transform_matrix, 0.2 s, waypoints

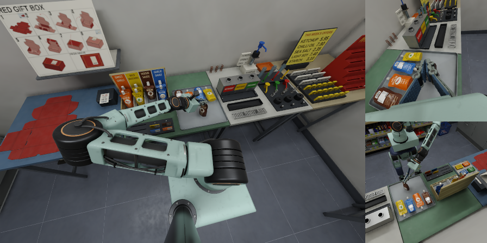R 441 -111 153, 35 -76 -54, -91 -42 0, 2. Base. Camera -15 121 757, 49 -10 -87, -20 -98 0
matrix: 0.230 -0.906 0.354 0.441 -0.493 -0.423 -0.760 -0.111 0.839 0.000 -0.545 0.153; gripper: 0.002
base: 0.000 0.000 0.000

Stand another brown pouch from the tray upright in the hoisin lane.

matrix: 0.230 -0.906 0.355 0.441 -0.493 -0.423 -0.761 -0.111 0.839 0.000 -0.544 0.154; gripper: 0.001
